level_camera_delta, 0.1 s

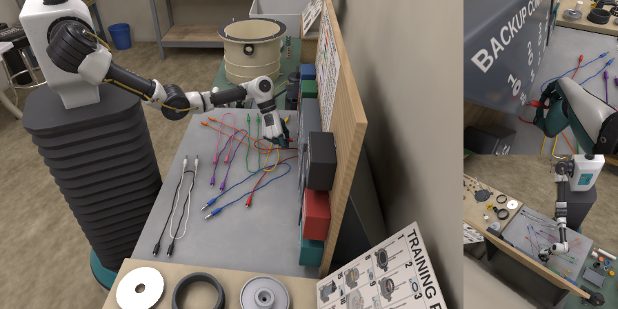R 168 731 932, 52 85 12, -18 25 -95, 2, tips 18 34 106, 19 57 108, 6 45 63, -10 44 56, -23 42 50. Base. Camera 1583, -3 64 77, 100 5 0

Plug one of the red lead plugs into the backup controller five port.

R501501499501503508498t502510494i502489494m500499500r500500499l500500500
